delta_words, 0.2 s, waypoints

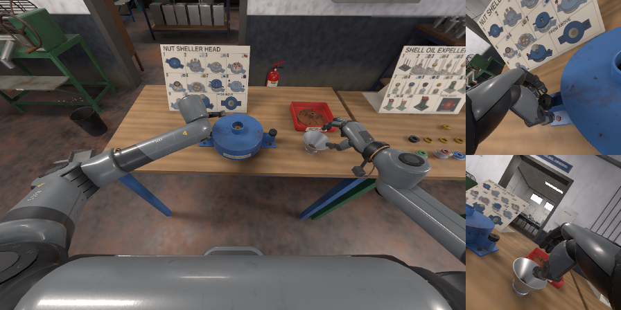R 349 419 386, -23 78 58, -14 -62 77, 43, tips 17 17 123, 26 77 125, 6 76 125, -13 40 66. L -135 488 483, -1 100 0, 30 0 -95, 45, tips 17 -16 124, 26 -77 125, 6 -77 124, -13 -40 67. Base. Head 0 54. Camera 552, 0 81 58, 100 0 0

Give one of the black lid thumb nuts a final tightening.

R right 24 down 18 near 12 tipaway 6 ccw 8 tipright 1 open 1t499500500i500500500r500500500 L right 0 close 1t500500500i500500500m500499500r500500500 B500500500 E500500
